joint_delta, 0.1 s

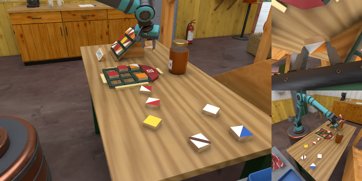R joints -22 21 91 32 54 -72, 814 405 103, 11 51 -85, -98 21 0, 43. Camera 815 -597 404, -6 87 -49, 100 7 0

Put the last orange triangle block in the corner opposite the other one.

R516437596483416600490
